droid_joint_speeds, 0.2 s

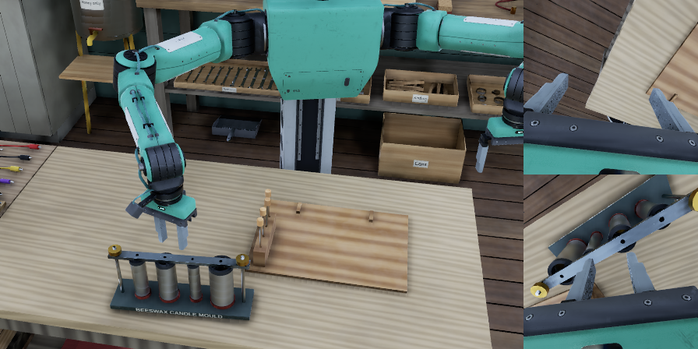R joints 99 43 -103 60 99 -87 49, 735 -425 975, 0 0 -100, -54 -84 0, 43. L joints 102 54 -92 91 97 -97 37, 622 356 1048, 0 0 -100, 0 -100 0, 110. Torso joints 599. Camera 1808 -307 1923, -81 6 -59, 8 100 -1

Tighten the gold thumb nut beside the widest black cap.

[-0.03, -0.11, 0.08, 0.08, -0.05, 0.01, -0.47, 0.61, 0.00, 0.00, 0.00, 0.00, 0.00, 0.00, 0.00, 0.00, -0.001]
